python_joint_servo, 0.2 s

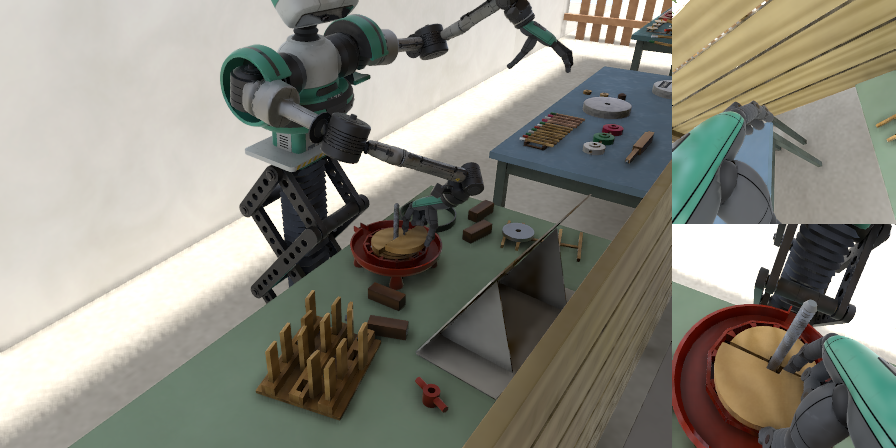R joints 82 4 -111 54 120 -97 -119, 409 -47 869, -6 -25 -97, -98 17 1, 37, tips 15 13 124, 15 86 125, 6 45 63, -10 43 56, -22 42 51. L joints 55 75 -22 101 64 -92 32, 485 457 1193, -1 0 -100, -94 -34 1, 96, tips 15 32 111, 21 -125 111, 4 -125 113, -12 -126 108, -30 -122 88. Torso joints 325. Base. Camera 1065 -1177 1695, -54 66 -52, 78 62 -3
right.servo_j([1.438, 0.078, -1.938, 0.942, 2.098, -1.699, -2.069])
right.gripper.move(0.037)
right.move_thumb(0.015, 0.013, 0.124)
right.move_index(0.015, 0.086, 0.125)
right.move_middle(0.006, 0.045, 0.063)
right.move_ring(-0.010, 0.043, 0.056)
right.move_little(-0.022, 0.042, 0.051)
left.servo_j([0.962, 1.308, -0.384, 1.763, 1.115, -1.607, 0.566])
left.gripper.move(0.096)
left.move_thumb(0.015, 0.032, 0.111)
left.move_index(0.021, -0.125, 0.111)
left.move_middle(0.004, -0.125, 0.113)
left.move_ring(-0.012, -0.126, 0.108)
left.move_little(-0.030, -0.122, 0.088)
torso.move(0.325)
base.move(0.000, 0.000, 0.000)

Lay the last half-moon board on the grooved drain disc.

right.servo_j([1.387, 0.024, -1.934, 0.829, 2.124, -1.777, -2.108])
right.gripper.move(0.022)
right.move_thumb(0.017, 0.038, 0.119)
right.move_index(0.017, 0.060, 0.122)
right.move_ring(-0.011, 0.042, 0.056)
left.move_index(0.021, -0.125, 0.112)
left.move_middle(0.004, -0.125, 0.112)
left.move_ring(-0.012, -0.127, 0.109)
